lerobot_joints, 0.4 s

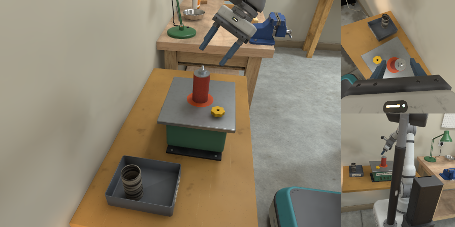R joints 4 18 103 33 32 89, 672 22 329, 52 25 -82, 79 -51 35, 67. Torso joints 492. Camera 680 694 632, 14 -77 -62, -99 -17 -1
{"j1.pos": 4.0, "j2.pos": 18.2, "j3.pos": 102.9, "j4.pos": 33.5, "j5.pos": 31.8, "j6.pos": 88.7, "grip.pos": 61, "t1.pos": 491.5}

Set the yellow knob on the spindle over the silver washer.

{"j1.pos": -2.7, "j2.pos": 22.8, "j3.pos": 91.3, "j4.pos": 8.0, "j5.pos": 52.7, "j6.pos": 78.6, "grip.pos": 63, "t1.pos": 491.5}
